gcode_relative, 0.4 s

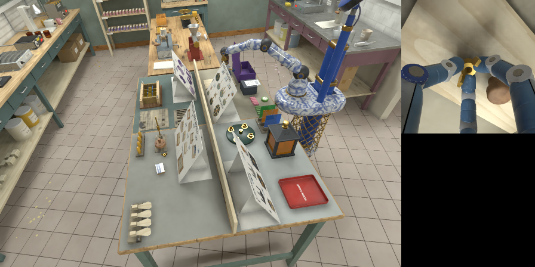R 574 -294 33, -2 3 -100, 98 19 -2, 11, tips 0 -14 146, 12 8 147, -10 6 145. Base. Camera 961 1433 1095, -6 -72 -70, -99 13 -6

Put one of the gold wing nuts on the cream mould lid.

G91 G1 X2.4 Y-0.8 Z-8.0 A1.3 B0.5 C1.4 S10.2
